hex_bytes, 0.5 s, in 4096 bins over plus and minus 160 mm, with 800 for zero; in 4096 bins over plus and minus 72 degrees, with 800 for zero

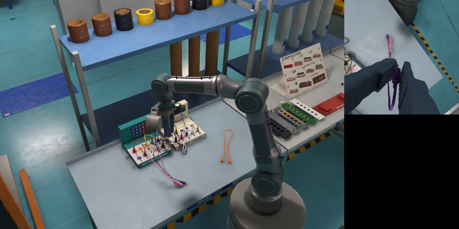R -49 965 1061, 6 98 -17, -40 -14 -91, 10. Base. Camera 1347, -2 63 78, 100 3 0

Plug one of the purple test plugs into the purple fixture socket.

84EA0626B8C8593A86FFA800800800
